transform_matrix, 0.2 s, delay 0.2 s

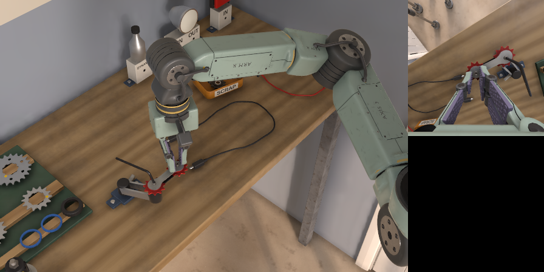R 703 -26 98, 0 0 -100, 75 66 0, 14. Camera 361 633 940, 27 -63 -72, -92 -39 0
matrix: -0.661 0.750 -0.003 0.703 0.750 0.661 0.001 -0.026 0.002 -0.002 -1.000 0.098; gripper: 0.014

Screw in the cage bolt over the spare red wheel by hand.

matrix: -0.996 -0.087 -0.001 0.705 -0.087 0.996 -0.002 -0.020 0.002 -0.002 -1.000 0.098
